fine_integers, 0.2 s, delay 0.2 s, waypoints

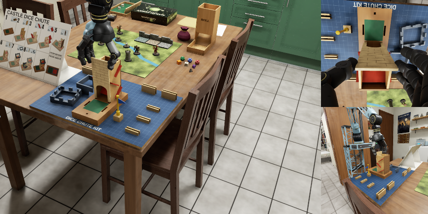R 626 -209 236, 2 5 -100, 10 99 5, 76, tips 0 -47 174, 30 61 178, 0 53 179, -30 61 178. Base. Camera -424 -832 855, 78 27 -57, 35 -93 5
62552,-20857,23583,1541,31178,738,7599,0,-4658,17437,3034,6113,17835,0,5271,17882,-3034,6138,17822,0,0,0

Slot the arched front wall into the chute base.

62592,-20900,22779,1541,31176,736,6183,0,-3060,17155,3034,6147,17834,0,3136,17658,-3034,6093,17819,1,-1,0
